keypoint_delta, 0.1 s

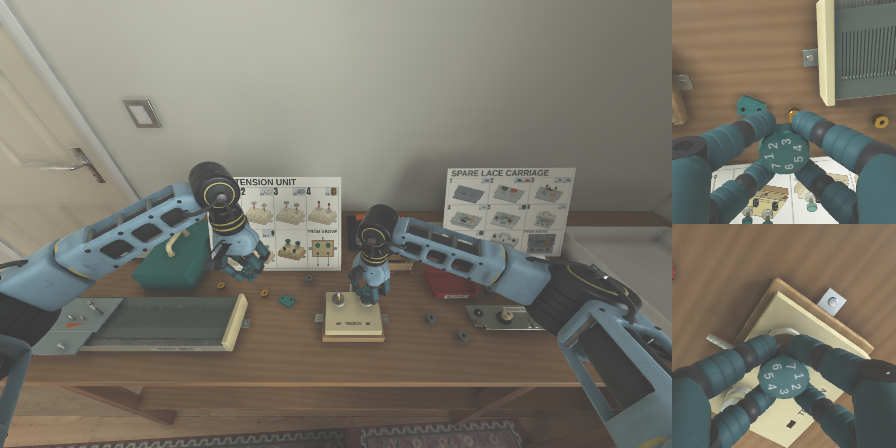R 81 503 327, 0 100 0, 57 0 -82, 7, tips 19 -12 130, 19 11 131, -19 14 130, -19 -13 131. L -201 414 324, 1 100 0, -99 1 12, 9, tips 19 13 131, 19 -13 130, -19 -13 131, -19 15 131. Base. Head 0 40. Camera 597, 0 65 76, 100 0 0

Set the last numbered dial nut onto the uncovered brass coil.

R498499499516500498486500502t499503499i500494498m500494498r500507498 L500500500509500498490500501t500498499i500503499m500505498r500495498 B500500500
